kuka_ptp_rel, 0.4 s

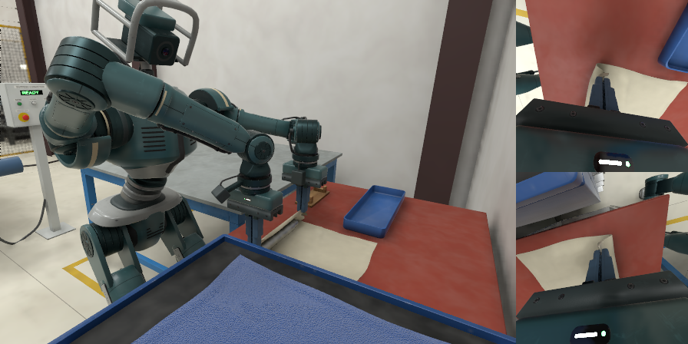R joints 116 16 -125 96 -65 62 -26, 457 -58 914, 0 1 -100, -100 -3 0, 2. L joints 75 41 -73 105 -99 100 -26, 449 169 915, 0 0 -100, 100 4 0, 2. Torso joints 355. Base. Camera 806 -518 1248, -57 77 -29, 80 60 2

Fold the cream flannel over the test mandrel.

R: PTP_REL {A1 -1.95, A2 -0.73, A3 0.13, A4 -3.91, A5 0.27, A6 0.72, A7 -2.58}
R: GRIP(17.3)
L: PTP_REL {A1 -0.27, A2 -1.06, A3 -0.33, A4 -3.58, A5 -0.83, A6 -1.23, A7 -2.66}
L: GRIP(17.7)
